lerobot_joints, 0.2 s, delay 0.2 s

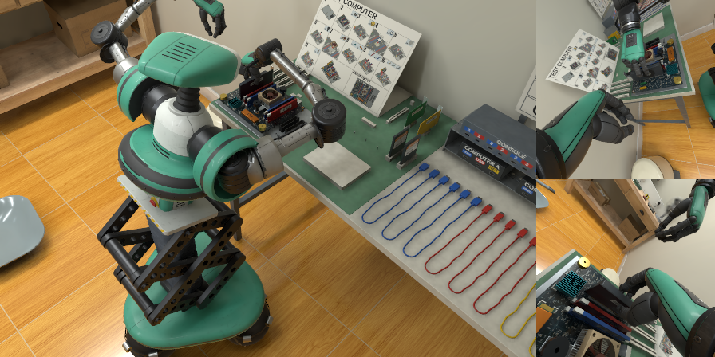R joints 116 18 -85 101 93 -55 -7, 464 156 929, 20 6 -98, 1 100 6, 13, tips 16 32 124, 28 60 126, 6 60 125, -10 43 56, -22 42 51. L joints -18 94 63 99 124 -90 -40, 456 368 1018, 0 1 -100, -49 87 1, 6, tips 15 -37 125, 23 -57 126, 6 -57 125, -10 -40 66, -21 -39 60. Torso joints 126. Base. Camera -412 -952 1964, 43 51 -74, 76 -65 -1
{"right_j1.pos": 115.8, "right_j2.pos": 17.6, "right_j3.pos": -84.6, "right_j4.pos": 100.6, "right_j5.pos": 92.9, "right_j6.pos": -54.8, "right_j7.pos": -7.1, "right_grip.pos": 14, "right_thumb_x.pos": 15.9, "right_thumb_y.pos": 31.9, "right_thumb_z.pos": 124.2, "right_index_x.pos": 28.2, "right_index_y.pos": 59.8, "right_index_z.pos": 126.1, "right_middle_x.pos": 6.3, "right_middle_y.pos": 60.4, "right_middle_z.pos": 125.0, "right_ring_x.pos": -10.3, "right_ring_y.pos": 43.0, "right_ring_z.pos": 56.0, "right_little_x.pos": -21.9, "right_little_y.pos": 41.7, "right_little_z.pos": 50.6, "left_j1.pos": -18.0, "left_j2.pos": 94.5, "left_j3.pos": 63.3, "left_j4.pos": 99.1, "left_j5.pos": 124.2, "left_j6.pos": -90.1, "left_j7.pos": -39.6, "left_grip.pos": 6, "left_thumb_x.pos": 15.1, "left_thumb_y.pos": -36.6, "left_thumb_z.pos": 124.8, "left_index_x.pos": 23.4, "left_index_y.pos": -57.1, "left_index_z.pos": 125.6, "left_middle_x.pos": 6.4, "left_middle_y.pos": -57.1, "left_middle_z.pos": 125.2, "left_ring_x.pos": -10.0, "left_ring_y.pos": -39.8, "left_ring_z.pos": 66.0, "left_little_x.pos": -21.1, "left_little_y.pos": -38.7, "left_little_z.pos": 59.7, "t1.pos": 125.8, "forward.pos": 0.0, "left.pos": 0.0, "turn_left.pos": 0.0}

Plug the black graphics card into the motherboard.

{"right_j1.pos": 115.7, "right_j2.pos": 17.5, "right_j3.pos": -84.4, "right_j4.pos": 100.3, "right_j5.pos": 93.2, "right_j6.pos": -55.0, "right_j7.pos": -7.5, "right_grip.pos": 26, "right_thumb_x.pos": 15.9, "right_thumb_y.pos": 26.9, "right_thumb_z.pos": 124.1, "right_index_x.pos": 26.0, "right_index_y.pos": 67.7, "right_index_z.pos": 125.4, "right_middle_x.pos": 6.3, "right_middle_y.pos": 67.4, "right_middle_z.pos": 125.1, "right_ring_x.pos": -10.3, "right_ring_y.pos": 40.5, "right_ring_z.pos": 59.5, "right_little_x.pos": -21.9, "right_little_y.pos": 40.7, "right_little_z.pos": 53.6, "left_j1.pos": -18.0, "left_j2.pos": 94.5, "left_j3.pos": 63.3, "left_j4.pos": 99.0, "left_j5.pos": 124.2, "left_j6.pos": -90.0, "left_j7.pos": -39.6, "left_grip.pos": 6, "left_thumb_x.pos": 15.2, "left_thumb_y.pos": -36.5, "left_thumb_z.pos": 124.8, "left_index_x.pos": 23.4, "left_index_y.pos": -57.1, "left_index_z.pos": 125.7, "left_middle_x.pos": 6.4, "left_middle_y.pos": -57.7, "left_middle_z.pos": 125.9, "left_ring_x.pos": -10.0, "left_ring_y.pos": -39.7, "left_ring_z.pos": 65.7, "left_little_x.pos": -20.9, "left_little_y.pos": -38.7, "left_little_z.pos": 59.8, "t1.pos": 126.1, "forward.pos": 0.0, "left.pos": 0.0, "turn_left.pos": 0.0}
